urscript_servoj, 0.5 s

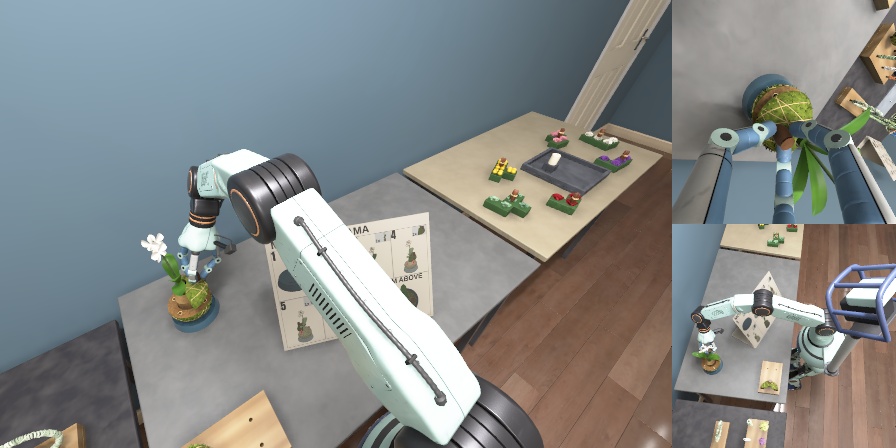R joints 0 54 61 28 68 -99, 626 109 144, -8 44 -89, 10 90 43, 18, tips 0 -19 147, 14 8 147, -15 8 148. Torso joints 307. Base. Camera 31 154 765, 54 -49 -68, -67 -74 0
servoj([0.0024, 0.9488, 1.0571, 0.4973, 1.1804, -1.7199])
rq_move(222)
set_thumb([0.000, -0.019, 0.147])
set_index([0.014, 0.008, 0.147])
set_middle([-0.015, 0.008, 0.148])
set_torso([0.307])
set_base([0.000, 0.000, 0.0000])

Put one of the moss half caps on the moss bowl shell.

servoj([0.0109, 0.9692, 1.0348, 0.5180, 1.2035, -1.7304])
rq_move(249)
set_thumb([0.000, -0.015, 0.146])
set_index([0.011, 0.005, 0.146])
set_middle([-0.011, 0.006, 0.146])
